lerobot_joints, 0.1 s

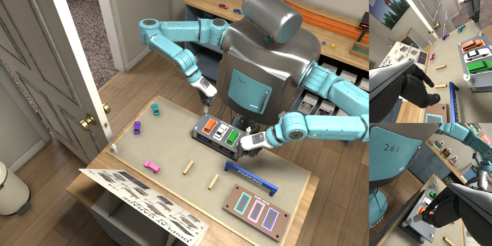R joints 100 54 -81 130 110 -61 -21, 343 -96 1025, 0 3 -100, -9 99 3, 0, tips 15 36 124, 16 56 125, 7 44 67. L joints 132 56 -114 118 103 -49 7, 471 169 1049, 0 1 -100, -62 79 0, 11, tips 15 -29 124, 15 -65 126, 7 -43 74. Torso joints 269. Base. Camera 1010 279 1910, -48 -35 -81, -62 79 2
{"right_j1.pos": 100.3, "right_j2.pos": 53.7, "right_j3.pos": -80.7, "right_j4.pos": 130.1, "right_j5.pos": 110.3, "right_j6.pos": -60.5, "right_j7.pos": -21.3, "right_grip.pos": 0, "right_thumb_x.pos": 15.2, "right_thumb_y.pos": 35.8, "right_thumb_z.pos": 124.2, "right_index_x.pos": 16.4, "right_index_y.pos": 55.6, "right_index_z.pos": 125.4, "right_middle_x.pos": 6.7, "right_middle_y.pos": 43.8, "right_middle_z.pos": 66.8, "left_j1.pos": 131.5, "left_j2.pos": 56.2, "left_j3.pos": -114.0, "left_j4.pos": 117.6, "left_j5.pos": 102.8, "left_j6.pos": -48.8, "left_j7.pos": 6.7, "left_grip.pos": 11, "left_thumb_x.pos": 15.0, "left_thumb_y.pos": -28.5, "left_thumb_z.pos": 124.1, "left_index_x.pos": 15.3, "left_index_y.pos": -64.9, "left_index_z.pos": 125.6, "left_middle_x.pos": 6.6, "left_middle_y.pos": -43.5, "left_middle_z.pos": 73.7, "t1.pos": 269.1, "forward.pos": 0.0, "left.pos": 0.0, "turn_left.pos": 0.0}

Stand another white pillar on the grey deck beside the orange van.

{"right_j1.pos": 99.4, "right_j2.pos": 53.6, "right_j3.pos": -81.0, "right_j4.pos": 130.5, "right_j5.pos": 109.5, "right_j6.pos": -59.9, "right_j7.pos": -21.5, "right_grip.pos": 0, "right_thumb_x.pos": 15.5, "right_thumb_y.pos": 40.7, "right_thumb_z.pos": 122.5, "right_index_x.pos": 17.2, "right_index_y.pos": 50.0, "right_index_z.pos": 123.7, "right_middle_x.pos": 6.6, "right_middle_y.pos": 44.4, "right_middle_z.pos": 66.9, "left_j1.pos": 131.5, "left_j2.pos": 56.3, "left_j3.pos": -114.0, "left_j4.pos": 117.6, "left_j5.pos": 102.8, "left_j6.pos": -48.8, "left_j7.pos": 6.7, "left_grip.pos": 11, "left_thumb_x.pos": 15.2, "left_thumb_y.pos": -28.4, "left_thumb_z.pos": 124.9, "left_index_x.pos": 15.3, "left_index_y.pos": -65.3, "left_index_z.pos": 125.7, "left_middle_x.pos": 6.6, "left_middle_y.pos": -43.6, "left_middle_z.pos": 73.4, "t1.pos": 269.0, "forward.pos": 0.1, "left.pos": -0.1, "turn_left.pos": 0.0}
